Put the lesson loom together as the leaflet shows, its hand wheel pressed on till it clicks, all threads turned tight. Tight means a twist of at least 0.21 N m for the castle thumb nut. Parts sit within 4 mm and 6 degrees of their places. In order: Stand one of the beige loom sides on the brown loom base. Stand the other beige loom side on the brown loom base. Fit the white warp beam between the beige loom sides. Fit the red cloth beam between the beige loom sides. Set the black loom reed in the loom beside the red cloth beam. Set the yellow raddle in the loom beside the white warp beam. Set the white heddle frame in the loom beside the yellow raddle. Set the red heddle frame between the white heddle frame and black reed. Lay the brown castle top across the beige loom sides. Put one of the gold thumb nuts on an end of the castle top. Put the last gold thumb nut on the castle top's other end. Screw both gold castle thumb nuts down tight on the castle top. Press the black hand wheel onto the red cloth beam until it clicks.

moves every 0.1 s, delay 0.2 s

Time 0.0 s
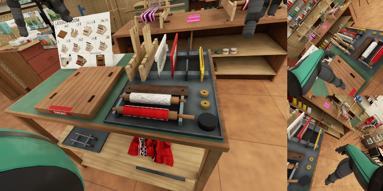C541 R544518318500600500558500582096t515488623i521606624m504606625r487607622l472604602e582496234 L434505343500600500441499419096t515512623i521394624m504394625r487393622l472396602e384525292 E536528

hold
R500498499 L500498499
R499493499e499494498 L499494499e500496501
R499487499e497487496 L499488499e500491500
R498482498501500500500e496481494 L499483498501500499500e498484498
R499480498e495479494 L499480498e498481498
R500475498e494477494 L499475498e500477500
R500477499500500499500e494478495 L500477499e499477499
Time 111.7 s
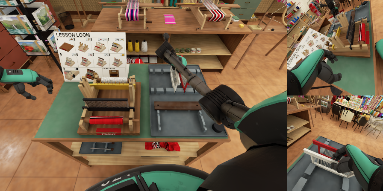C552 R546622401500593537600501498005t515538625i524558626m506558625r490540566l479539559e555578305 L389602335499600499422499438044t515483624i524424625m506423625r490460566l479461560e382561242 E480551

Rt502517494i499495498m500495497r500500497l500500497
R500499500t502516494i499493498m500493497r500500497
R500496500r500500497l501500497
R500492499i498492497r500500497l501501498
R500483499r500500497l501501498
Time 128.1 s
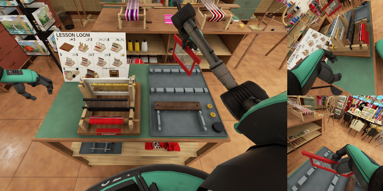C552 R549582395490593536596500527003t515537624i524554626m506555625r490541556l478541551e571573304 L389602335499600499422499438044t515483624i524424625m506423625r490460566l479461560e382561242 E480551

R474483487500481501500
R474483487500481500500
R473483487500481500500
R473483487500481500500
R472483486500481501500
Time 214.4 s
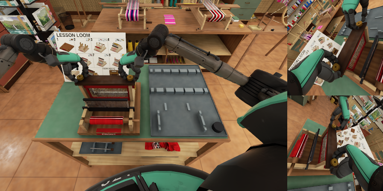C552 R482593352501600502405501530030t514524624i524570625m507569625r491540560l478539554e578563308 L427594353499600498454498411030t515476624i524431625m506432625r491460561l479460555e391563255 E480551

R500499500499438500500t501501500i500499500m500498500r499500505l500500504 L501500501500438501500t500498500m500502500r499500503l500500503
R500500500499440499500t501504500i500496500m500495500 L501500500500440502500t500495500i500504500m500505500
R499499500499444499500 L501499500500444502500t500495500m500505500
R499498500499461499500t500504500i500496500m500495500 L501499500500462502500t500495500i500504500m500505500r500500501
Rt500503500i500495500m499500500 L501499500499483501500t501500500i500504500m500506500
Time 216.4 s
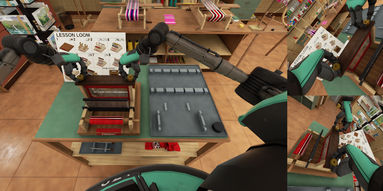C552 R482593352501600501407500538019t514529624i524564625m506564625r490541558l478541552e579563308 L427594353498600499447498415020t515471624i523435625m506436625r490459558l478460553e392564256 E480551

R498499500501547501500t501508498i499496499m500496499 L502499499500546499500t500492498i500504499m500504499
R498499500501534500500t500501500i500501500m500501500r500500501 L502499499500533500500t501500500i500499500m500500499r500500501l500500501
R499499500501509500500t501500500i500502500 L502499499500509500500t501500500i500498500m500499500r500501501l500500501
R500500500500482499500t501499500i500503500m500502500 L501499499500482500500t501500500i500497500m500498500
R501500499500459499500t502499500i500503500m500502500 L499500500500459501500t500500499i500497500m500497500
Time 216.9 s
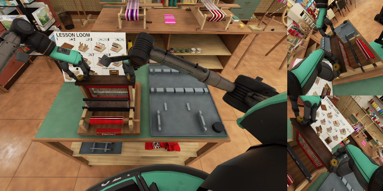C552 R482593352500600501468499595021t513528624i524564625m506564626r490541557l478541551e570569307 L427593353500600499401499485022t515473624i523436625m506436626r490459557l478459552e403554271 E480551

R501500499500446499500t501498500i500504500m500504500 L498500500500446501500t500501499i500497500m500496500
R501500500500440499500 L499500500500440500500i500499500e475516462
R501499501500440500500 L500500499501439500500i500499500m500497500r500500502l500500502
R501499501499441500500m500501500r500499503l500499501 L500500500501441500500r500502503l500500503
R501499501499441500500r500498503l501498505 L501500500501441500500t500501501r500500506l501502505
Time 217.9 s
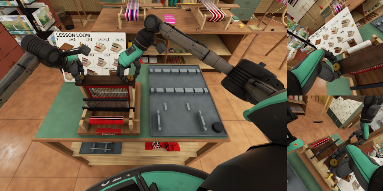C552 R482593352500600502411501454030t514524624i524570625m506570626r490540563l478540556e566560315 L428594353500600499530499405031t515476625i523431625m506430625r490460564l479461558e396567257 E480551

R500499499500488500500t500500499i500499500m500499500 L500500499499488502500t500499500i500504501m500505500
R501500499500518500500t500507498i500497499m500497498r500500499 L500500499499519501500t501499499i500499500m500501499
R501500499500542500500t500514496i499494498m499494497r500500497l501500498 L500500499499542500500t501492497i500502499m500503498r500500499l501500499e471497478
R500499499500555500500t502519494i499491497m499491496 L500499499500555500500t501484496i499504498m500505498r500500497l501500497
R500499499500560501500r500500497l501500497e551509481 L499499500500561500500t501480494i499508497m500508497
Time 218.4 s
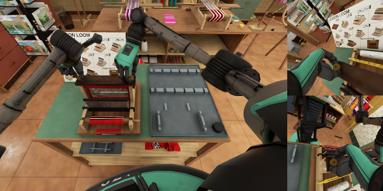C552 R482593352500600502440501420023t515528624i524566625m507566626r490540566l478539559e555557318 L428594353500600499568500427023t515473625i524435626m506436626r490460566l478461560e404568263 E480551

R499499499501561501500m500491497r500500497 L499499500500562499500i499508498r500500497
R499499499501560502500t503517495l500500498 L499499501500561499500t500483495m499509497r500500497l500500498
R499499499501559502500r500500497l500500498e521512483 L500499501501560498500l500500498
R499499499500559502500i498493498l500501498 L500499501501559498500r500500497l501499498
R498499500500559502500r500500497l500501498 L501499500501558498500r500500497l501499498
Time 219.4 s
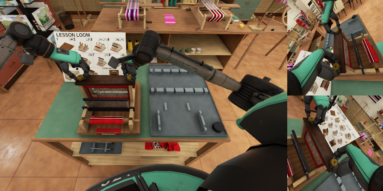C552 R482593352500600501454499589020t514529624i524564625m506565625r491540558l479540553e573568307 L427594353499600499405499470020t515470624i524435625m505436625r491460559l479460553e399556268 E480551

R500500499500468499500t501500500i500503500m500503500 L500500499500468501500t500500499i500497500m500497500
R501500499500450498500t501499500i501504500m500503500 L499500499500450501500t500501499i500496500m500497500
R502500499500441499500i500502500 L499499499500442500500m500497500
R502499501500439499500i500501500 L500499500500440500500t500502500i500499500
R501499502499440500500t500499500i500501500m500501500r500500502l500500502 L500500500501440500500r500500502l500500501e495518479
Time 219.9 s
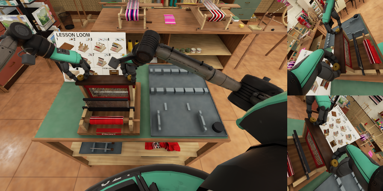C552 R482593352501600501436499577026t514526624i524567625m506568626r491540559l478540554e576567306 L427594353499600499413498450026t515473624i524432625m505433625r491460560l479460554e396559263 E480551

R501499502499439500500t501499500 L501500500501439500500m501499500r499499504l500500502
R500500501499438500500 L500500500501438500500t500501500l500500503
R500499500499437500500r500500502l500500502 L500500501500438501500r500499503
R500499500499438500500t501502501i500498501m500496500r499500505l501499504 L501500501500438501500t500497500i500502500m500503500r500500503l500501503
R500499501499441499500t500504501i500497501m500495500 L501500500500441501500t500496500i500504500m500505500
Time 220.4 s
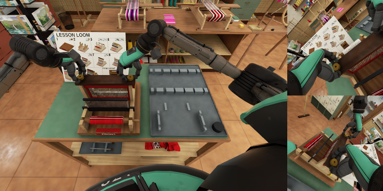C552 R483593352501600502402501481029t514525624i524568625m506570626r491540561l478540556e572561312 L427593352500600499502499400029t515475624i524431625m506431625r490460563l479460556e393567254 E480551

R500500500500450499500t500504500i500496500m500494500 L501500500499451501500t500496500m500505500
R500499500500478499500t500506500i500494500m500499500r500500501 L501499499499479502500t500496500i500504500m500505500
R500499499500509499500t500502499i500498499m500499499 L500499499499510502500t500501500i500504500m500505500
R500500499500536500500t501509498i499495499m500496498r500500499l500500499 L499500499499536501500i500502500m500501500
R500500499500552501500t502515496i498492498m499492497r500500497l500500497 L500500500499552500500t500492498i500502499m500503498r500500499e467495474
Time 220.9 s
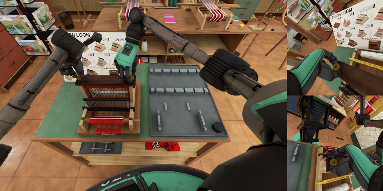C552 R483593352500600502450501414022t515528625i524566626m506565626r490540566l479539560e552556319 L428593352500600500576500435023t514473624i524435625m506435626r490460566l478461559e407569264 E480551

R500500498500560501500t503520494i498492498m499492497 L500500499500560499500t501483495i499505498m500504497r500500497l501500497
R500500498500561501500t504520494i498491497m500492497r500500497 L500499499500562499500t502480494i499508497m500508496
R500500498500561502500r500500497l501501498 L499499500501561499500t501482495m500509497r500500497
R499500499501560502500m500492497l501501498 L500499500501560499500t501484496i499509498r500500497l501500498
R499500498501559501500r500500497l501501498 L500499500500559499500l500500498
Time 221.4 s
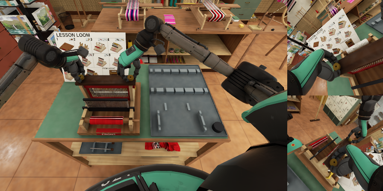C552 R483593352501600501402502482019t513529624i524564625m506564625r490540563l479539557e571562312 L428594352499600498501498400020t516471624i524435625m506436625r490460564l479461557e394567255 E480551

R499499498501558501500t506519494r500501497l500500498 L501499500500559499500t500484495r500500497l500500498
R498499499501557502500 L501499499500558498500i498509497m500509496r500500497l500500498
R498499499501555502500r500501497l500500498 L502499499500555498500
R498499500501544501500 L503499499500543499500r500499498l500499498
R498499500501530500500 L503499498500530500500
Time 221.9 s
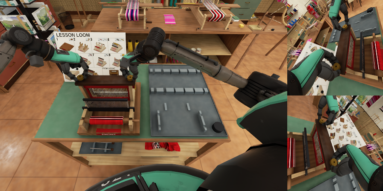C552 R482593352500600501434499575019t512529624i524564625m506564625r490541559l479540554e577566306 L427594353499600499414498449019t516471624i524436625m506437625r490460560l479460554e396560263 E480551

R499499500501516499500t511519495r500501499l500501498 L502499498500516500500
Lt499482494i499507498m500507497r500499499l500499499
Rt513519494i499494498r500502499
R501499499500500500500 L501499499500500500500
Lr499499499l500499499
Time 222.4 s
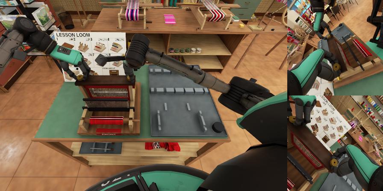C552 R482593352500600502475498597018t509529624i524562625m506564625r490542556l478541551e569570307 L428594353500600499400500493020t517472624i523437625m506438625r490459558l478459552e405552273 E480551

hold
Lt497482495r499499499
hold
L501499499
hold
hold
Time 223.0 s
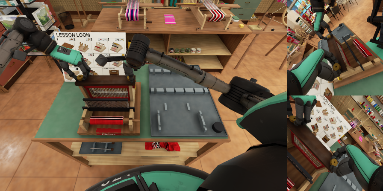C552 R482593352500600501475499597019t514530624i525563625m506564625r490543556l478541551e569570307 L427594353500600499400500492020t516472624i523436625m506438625r490458556l478458551e405552273 E480551

hold
R500499500500499500500t508516495 L501499499500499501500t497484496i500506499m500506498
R500499500500498501500t503507499i499497500m500497499 L501499499500498501500t499493498i500502499m500502499
Rt500499500i500501500m500501500 Lt500501500i500499500m500499500
R500499499500497500500 L501499499500496501500t500501500
R500500499500483500500t500499500i500502500m500502500 L501499499500482501500t500501500i500498500m500498500
R500500499500466499500t501499500i500503500m500502500 L499499498500465501500t500501500i500497500m500498500
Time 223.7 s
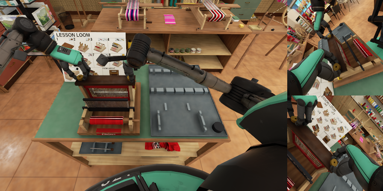C552 R482593352499600501472498596021t513528624i525563625m506565625r490543556l478541551e569570307 L427594353500600499400500491022t516473624i524436625m506437625r490458556l478458551e404553273 E480551

R500499499500455499500t501496500i500505500m500505500 L499499498500455500500t500503500i500495500m500495500
R501499499500452500500t500495500i500505500r500499502l500499501 L499499499501452500500m500494500r500502503l500500503
R502500500500451501500t501496500r500498506l501498505 L500500500501451500500t499502500r500502506l501502505
R502500501500451500500t501499500i499502500r500498505l500499504 L500500500501451500500l501503506
R501499502500451500500r500497504l501499506 L501500500500451500500i500499500l500501503
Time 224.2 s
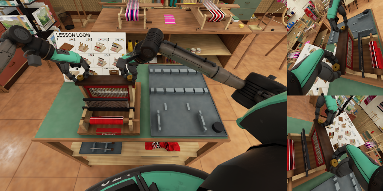C552 R482593352501600501425500566030t514524624i525569625m506570625r490543556l478541551e578565307 L427593353498600499422498438030t516477625i524431625m506432625r490458557l478458551e395561261 E480551

R500499501500451500500r500498503 L500500500500451500500r500500502l500500502
R500500500499451500500r500499503l501499504 L500500500500451500500r500500502l500500502
R500500500499454500500t500503500i500498500m500497500r500501504l500500502 L501500500501454500500t500496500i500501501m500503500r500500504l501501503
R500500500500470500500t500505500i500492500m500495500 L501499500501470500500t500494500i500507500m500505500
R500500500500488500500t500505500i500493500m500495500 Lt500494500i500509500
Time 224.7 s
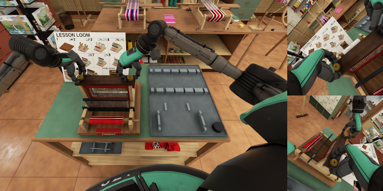C552 R482593352500600502401500485033t515523624i524571625m506571625r491539563l479539558e573562311 L427593352499600499497499400033t515478625i524429625m506430625r490460563l478460557e393566254 E480551

Rt500505500m500495500 L500500500499498501500t500495500i500506500m500505500
R500499499t500499500i500501500m500495500 Lt500500499i500499500m500505500
Rt501511497i499494498m500495498r500500499l500500499 Lt501488497i499505498m500504498r500500499l500500499
Rt502524492i498488496m500491495r500500497l500500497 Lt502476492i498512496m500509496r500500497l501500497
Rt503525491m500490495l501500497 L500500499t502475491m500510495
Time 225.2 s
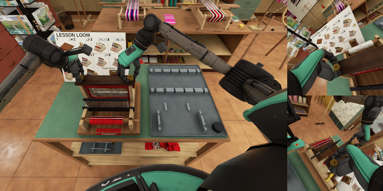C552 R482593352499600501409500460023t515527625i524565626m506565626r491540566l479539559e567561314 L428593353499600500523500403023t515473625i524435626m506435626r490460566l479461560e396567256 E480551

Rt502522493m500491496r500500497 Lt502477492m500509496r500500497
Rt502522493i499489497m499490496r499500497l501501498 Lm500510496r500500497l501500497
Rt502523493i499488497l500500498 Li499512496
Rt502524492r500500497l500500498 Lr500500497
Rm500489495r500501497l500500498 Lm499510496r500499497l500500498
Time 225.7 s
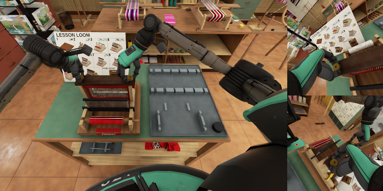C552 R482593352499600501408500460020t515529624i524564625m506564625r490540562l479540556e567561314 L427593352499600499523500403020t516471624i524436625m506436625r490460562l479461556e396567256 E480551

Rl500501498
Rr500501497l500501498
R500499500500501500500i497488496l500501498 Lt502477492i497512496m500511495r500499498l500499498
R500499500500508500500 Lt502476491
R500500500500516500500t503524491r500501499l500501499 Li497513496r500499498
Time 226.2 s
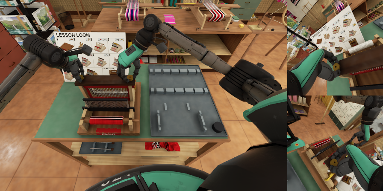C552 R482593352499600501408500460019t515529624i525563625m506564625r490541558l478540553e567561314 L427593352499600499523500403020t516471624i525436625m506436625r490459558l479461553e396567256 E480551

R500499500500520500500t502522492i498489496m500490496 Lt502475491r500499499l500499499
R500499500500520501500 Lt502474491m499512495
R500499500501520501500t505523492m499488495r499501499 Li498515495r500499499l500499499
R499499500501521500500t507526490i498489496m499486494 Lt502473490
R499499500500521500500t508529489i498487496m499485494 Lm500513495
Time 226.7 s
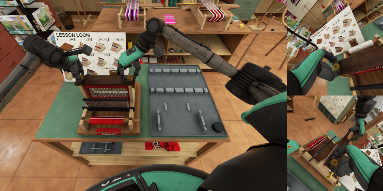C552 R482593352500600501401500484019t512529624i524562625m507565625r490542556l478542551e573562311 L427593353499600499523500403020t516470624i523436625m506436625r490458556l478459551e396567256 E480551

R499499500500521501500t508530488i498487495m499484493r500501500
R500499501500520501500 Lt502472489i498516495m500514494
R500499501500520500500
R499499501500521500500 Lt502471488
R499499500500520500500 Lt502470488i497516494
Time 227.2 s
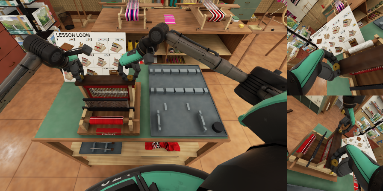C552 R482593351499600501402499520018t512530624i524561624m506565625r490543556l478542551e578562308 L428593353499600499523500403019t516470624i524436625m506436625r490457556l478459550e396567256 E480551

R499499500500513500500t510529488i497489496 Lm499515494
hold
Rt513528489
Lt502474490i497514495m500513494
L499500500500501500500t501480493i498510497m501510496
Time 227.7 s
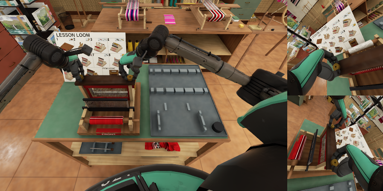C552 R482593351499600501410499544017t510530623i525560624m505565625r490543556l478542551e579563307 L428593353499600499523500403019t516470624i524437625m505436625r490457556l478459550e396567256 E480551

Rt512527490m500486494 L499500500500508500500
Rt512526490i497490496 L499500499500515500500t501479493
L499500499500520500500i498512496
L500500500500521499500t500478493
L500500500499521499500t500477492i498514495e492493497
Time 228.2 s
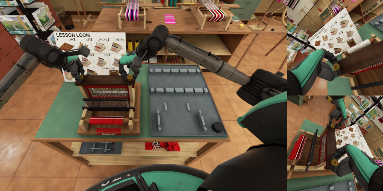C552 R482593352499600501410499544017t513530624i524560624m505565625r490543556l478542551e579563307 L427593353498600500513500401020t516471624i524436625m506436625r490457556l478459550e394567255 E480551

L500500500500520500500t499479493i498513496
Rt510528489i497489496 L500500499500520500500t499477492
L500499499500520499500t499474490i497514495m500511495
L500500499500521499500t500472489i497516494m499513494
L500500500500521500500t500471488i497517494
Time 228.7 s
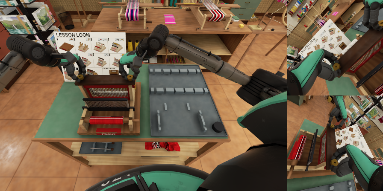C552 R482593352500600501410499544018t514530624i524561624m505565625r490543556l478542551e579563307 L427593352498600499477499403019t517470624i525436625m506436625r490457556l478459550e391564254 E480551

L501499499500521500500t499471488
L501499499500519500500
L501499500500512500500
L501499500500505500500
Lt496472489
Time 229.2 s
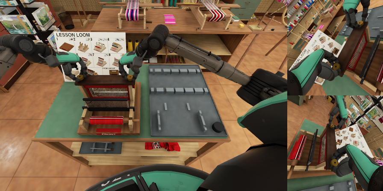C552 R482593351500600501410499544018t514530624i523561625m505565625r490543556l478542551e579563307 L427593352499600500445499417017t519469624i524436625m504437624r490457556l478459550e391563255 E480551

hold
Rt508522492i498491497m500489495 Lt497479492i498513496m501509496
Rt503507498i499497499m500496498 Lt499492498i499504499m501503499
Rt500499500i500501500m500501500 Lt500501500i500499500m500499500
Rt500499500i500502500m500501500 Li500499500m500499500
Rt501499500i500502500m500502500 Lt499501500i500498500m500498500
Rt501499500i500502500m500503500 Lt499502500i500498500m500498500
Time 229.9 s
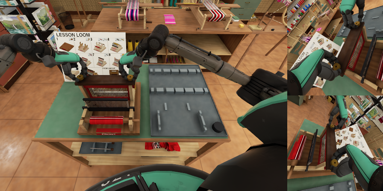C552 R482593352499600501410499544020t514528624i523562625m505565625r490543556l478542551e579563307 L427593352499600500441499419020t520470624i524435626m505437625r490457556l478459550e392562256 E480551

Rt501495500i500506500m500506500r500499501l500499501 Lt499506500i500495500m500494500r500501502l500501501
Rt501493500i500508500r500500503l500500503 Lt497508500i500494500m501492500r500503503l500501503
Rt501495500r500498506l500499504 Lt497505500r500502506l501502506
Rt500498500m501501500r500499503l501497504 Lt497502500i499498500m501498501r500501504
Rr500497504l501498505 Lr500500503
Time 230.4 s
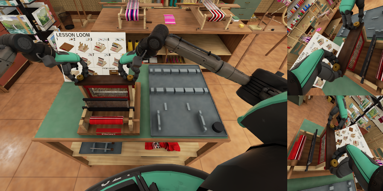C552 R482592352500600501410499544032t514523624i524568625m506571625r490542557l478541552e579563307 L427593352499600500441499419032t518477624i524430625m505430625r490459557l478459552e392562256 E480551

Rt500501500r500498504 Lm501501500r500499504l500500502
Ll500500502
Rr500500502l500500502 Lr500500502
Rr500501501 Lr500500502l500500502
Rr500501501
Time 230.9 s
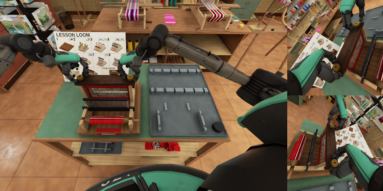C552 R482593352500600501410499544036t515521624i524572625m506572625r490539564l478539558e579563307 L427593352499600500441499419036t516479624i523428626m506428625r490459564l478461558e392562256 E480551

hold
Rt500501500i500499500m500499500
R500500500500499500500t501505499m500497499l501500499 L500500499500499500500t500495499i500503499m500502499r500500499
R500500500500496500500t500501500m500499500l501500500 L500500500500495500500t499498500i500501500m500501500r500501500
R500500500500484500500t500506499i500498500m500497499l501500499 L499500500500483500500t500494499i500503499m500502499r500500499
R501499501500470500500t501513497i499495499m500494498r500500497l500500498 L499501501500471500500t501490498i500505499m500505499r500500497l501500497
R501499501500462500500t500501500i500501500m500499500r500500501l500501500 L500501500500463500500t500502500i500499500m500500501r500500501l501500500
R501499501500460500500t500495501i500502501m500503501r500500501l500500501 L500500500500460500500i500498501
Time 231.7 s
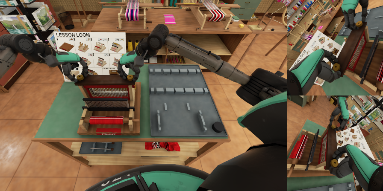C552 R482593352500600501407499536031t515524624i524571625m506570625r490540566l479539560e579563307 L427593352499600499450499414031t515476624i523430625m506429625r490460566l478461559e391563255 E480551

R500499501500459499500t498492502 L501500501500459500500t500507501
R500500501500461499500t499496501i500499501m500499501 L501500501500462501500t500500501i500501500m500503500
R500500500500475500500t499499500i500493500m500492500 L501500500500475501500t500492501i500505500m500505500
Rt500501500i500494500m500493500 Lt500490500m500505500
Ri500494500m500495500 Lt500494500i500504500m500505500
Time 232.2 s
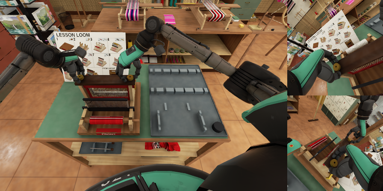C552 R482593352500600501405500468033t515522625i523571626m506570625r490540566l479539560e569561313 L427593353499600499515499401033t515478624i523430625m506430625r490460566l479461559e394566255 E480551

Rt500502500i500499500m500499500 Lt500500499i500505500m500505500
R500500500500500500500t501510498i500496499m500496498r500500499l500500499 Lt501493498i500504499m500503499r500500499
Rt502522494i499491497m499490496r500500497l500500497 Lt502479493i499510497m499509496r500500497l500500498
Rt503531488i498485494m499485493l501500497 Lt504467487i498514495m499513493
Rt503531488i498485494m499484493r500500497 Lt504464484i497516494m499515492r500500497l500500497
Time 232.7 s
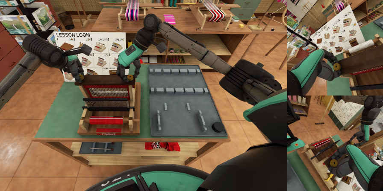C552 R482593352499600501408500460023t515525624i523564625m507565625r490540566l479539560e568561314 L427593353499600499524500403022t515472625i524435626m506436626r490460566l479461559e395567256 E480551

R500499500t503531487i498484494m499482492r500500497l501501497 L500499500t505465485m500515493r500500497
Rt502524492i498488496m499486494 Li497517494l501499498
Rt501521493i498490497m500487495r500500497 Lr500500497l501499498
Rr500500497l500500498 Lt505466485l500499498
Rl500500498 Lt505467486m499514494r499500497l500500498
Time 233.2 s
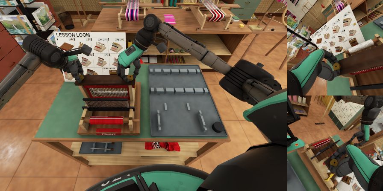C552 R482593352499600501408500460018t516529624i524561625m505563625r490540561l479540555e568561314 L427594352499600499523499403019t514470624i523435625m506437625r491460562l479461556e395567256 E480551

hold
Rr500501498l500501498 Lt504468487i498516495r500499497l500499498
hold
R500499500500504500500 Lt504469487i499515495m499513494l500499498
R500499500500512500500r499501499l500501499 Lt504470488r499499499
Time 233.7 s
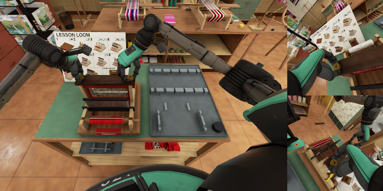C552 R482593352499600501408500460019t516528624i524562625m507563625r490540557l479541552e568561314 L427594352499600499523499403019t514470624i523435625m506437625r490459558l479459552e395567256 E480551

R500499500500518500500e515499495 Lm500512494
R500499500500520500500 Lt504471489i497514495r499498499
R500499500500520500500t504522493r500502500
R500499500500521501500t506525491i498489496m499485493
R500499501500521501500t508528490i498488496m499484493
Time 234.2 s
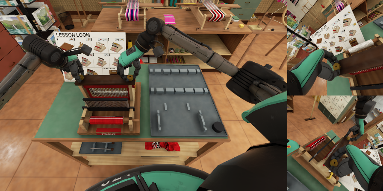C552 R482593352500600501401500484018t512528624i524561625m507564625r490541556l478542551e572561312 L427594352499600499523499403019t514470624i524435625m506437625r490458556l478459551e395567256 E480551

R499499501500521500500t510530488i497488495m498482492
R499499501501521500500
R499499501501521500500t513529489m498483492
R500499502500518501500
R500499502500513501500
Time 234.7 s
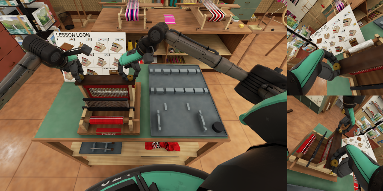C552 R482593352500600502402499520017t508529623i524559624m505563625r490543556l478542551e578561309 L427594353499600499523499403019t514470624i523435625m506437625r490457556l478459551e395567256 E480551

R500500500500498500500t515528490i498491497m500484493 L500500500
hold
Rt516528489
Ri497489496
hold
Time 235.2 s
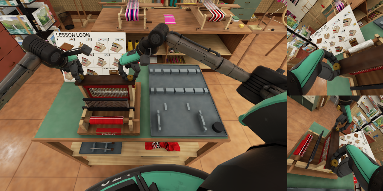C552 R482593351499600501404499527017t510529623i524559625m506563625r490543556l478542551e579561308 L427594352499600499523499403019t514470624i523435625m506437625r490457556l478459551e395567256 E480551

Rt516527490i497489496m500485493 L500500500500501500500t505470488i498515495
Rt516526490i497490496 L500500500500507500500
Rt516525491 L500500500500515500500
Rt516525491 L500500501500519500500
Ri498490496 L500499501500520500500
L500499501500521499500t501469487i498516494m499512495
Rt499521492i498491496m499484492 L500500501500521499500
